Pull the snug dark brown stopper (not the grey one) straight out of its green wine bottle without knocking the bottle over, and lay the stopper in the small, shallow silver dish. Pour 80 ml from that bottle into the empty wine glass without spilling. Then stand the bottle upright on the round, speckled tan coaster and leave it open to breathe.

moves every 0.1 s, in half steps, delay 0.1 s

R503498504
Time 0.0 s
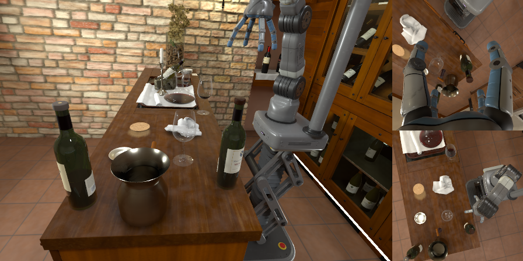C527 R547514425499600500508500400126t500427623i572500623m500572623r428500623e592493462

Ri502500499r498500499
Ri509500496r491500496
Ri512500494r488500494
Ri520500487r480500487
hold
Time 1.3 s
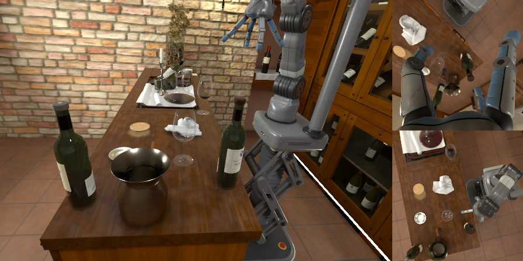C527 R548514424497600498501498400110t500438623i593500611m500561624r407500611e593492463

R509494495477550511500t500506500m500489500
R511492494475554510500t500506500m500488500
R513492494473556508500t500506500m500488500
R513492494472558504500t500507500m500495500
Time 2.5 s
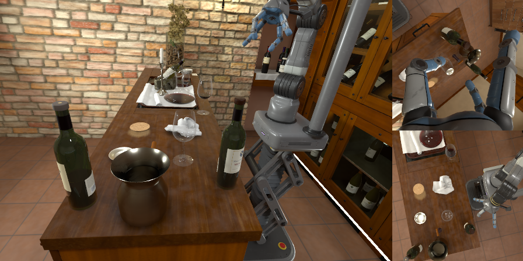C527 R553510418466585460413455479061t500461623i593500612m500535622r407500612e617488484

R507498493461548485500
R507500491461548485500
R504502489461546483500r495500495
R500506486459544482500
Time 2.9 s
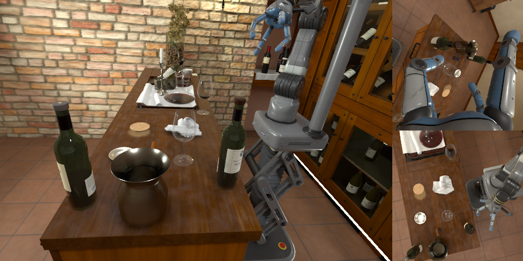C527 R555510415457576451410465524069t500459623i593500612m500541623r408500612e623490490

R493514479456544478500
R485526468458542476500r497500497
R474538457465534481500r497500497
R462550449476522487500
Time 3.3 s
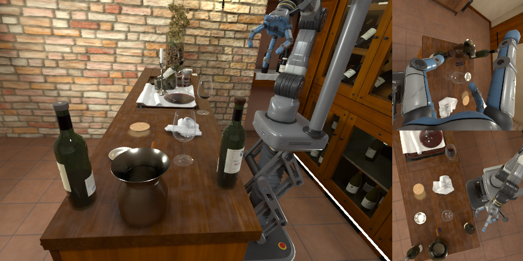C527 R552514409452567443419492559069t500459623i593500612m500541623r407500611e624491492

R463548453489512494500
R473536468
R486518484
hold
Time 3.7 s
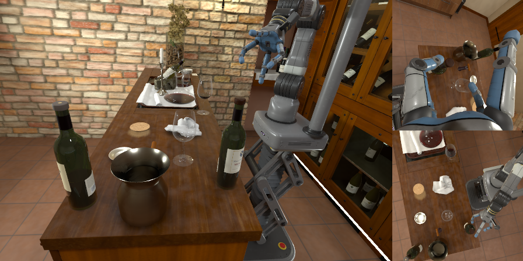C527 R545524400450565442424500565069t500459623i593500612m500541623r407500612e618489486

R501498504
hold
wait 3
R501496504
hold
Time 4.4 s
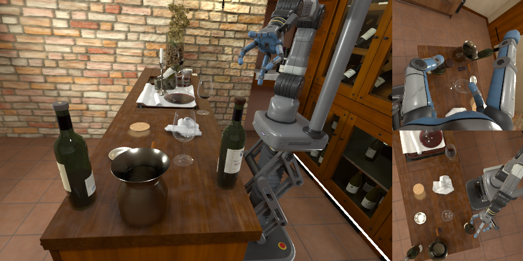C527 R545524400450564442424500565069t500459623i593500612m500541623r407500612e618489485

hold
hold
R503504504
R503518504e502518502
R500534502e500536500
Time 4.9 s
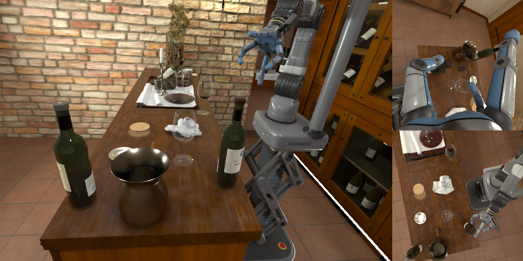C527 R545524400450564442424500565069t500459623i593500612m500541623r407500612e618489486

R500546502e500548500
R500542502e500546500
R501534504e500544500
R501520504e500536500
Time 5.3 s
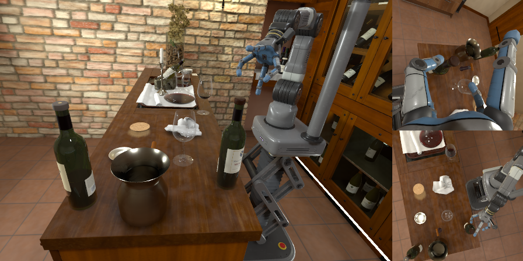C527 R545533400450564442424500565069t500459623i593500612m500541623r407500612e618497486

hold
hold
hold
hold
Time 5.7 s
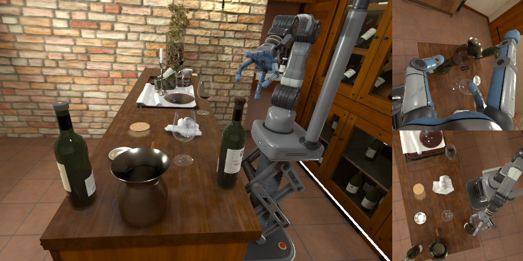C527 R545536400450564442424500565069t500459623i593500612m500541623r407500612e618502486

hold
R495508497t500505500m500495500
R488516490
R479526481t500505500
